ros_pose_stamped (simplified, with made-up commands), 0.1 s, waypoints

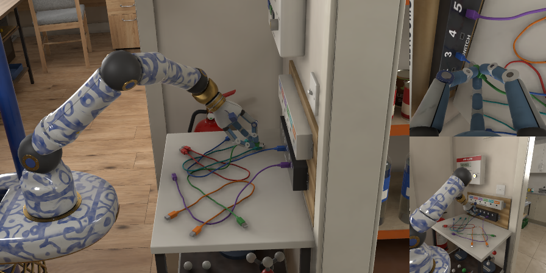R 632 190 975, 65 -14 -75, -73 17 -66, 7, tips 0 -8 145, 12 5 146, -13 6 146. Base. Camera 553 -1216 1763, -4 88 -48, 100 1 -6
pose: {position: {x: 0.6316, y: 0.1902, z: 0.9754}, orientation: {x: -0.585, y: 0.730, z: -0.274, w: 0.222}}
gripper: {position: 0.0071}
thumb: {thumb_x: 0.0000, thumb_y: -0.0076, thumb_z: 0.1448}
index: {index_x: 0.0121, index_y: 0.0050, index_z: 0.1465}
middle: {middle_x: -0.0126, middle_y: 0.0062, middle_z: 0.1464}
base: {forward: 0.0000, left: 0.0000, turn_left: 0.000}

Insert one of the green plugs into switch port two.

pose: {position: {x: 0.6411, y: 0.2304, z: 0.9654}, orientation: {x: -0.613, y: 0.702, z: -0.270, w: 0.241}}
gripper: {position: 0.0000}
thumb: {thumb_x: 0.0010, thumb_y: -0.0074, thumb_z: 0.1448}
index: {index_x: -0.0029, index_y: 0.0030, index_z: 0.1395}
middle: {middle_x: 0.0022, middle_y: 0.0039, middle_z: 0.1393}
base: {forward: -0.0003, left: 0.0000, turn_left: 0.000}
